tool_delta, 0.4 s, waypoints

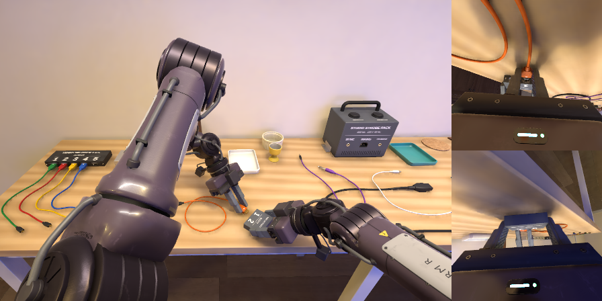R 101 524 418, -59 65 47, -63 0 -78, 69. L 44 527 481, 49 79 -38, 62 0 79, 19. Camera 1385, 0 56 83, 100 0 0

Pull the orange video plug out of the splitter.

R502499500501501500525 L483505473495504490481
